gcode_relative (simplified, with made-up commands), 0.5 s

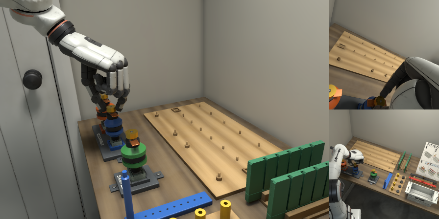R 515 -52 985, 1 0 -100, 72 -70 1, 9, tips 23 45 177, 22 87 179, 10 63 100, -14 58 89, -31 58 79. Camera 155 -610 1228, 65 66 -38, 69 -72 -5

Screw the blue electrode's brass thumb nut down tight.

G91 G1 X0.0 Y0.0 Z0.0 A0.0 B0.0 C0.0 S7.5
M100 (thumb) -18.2 2.7 0.0
M100 (index) 16.6 -2.6 0.0
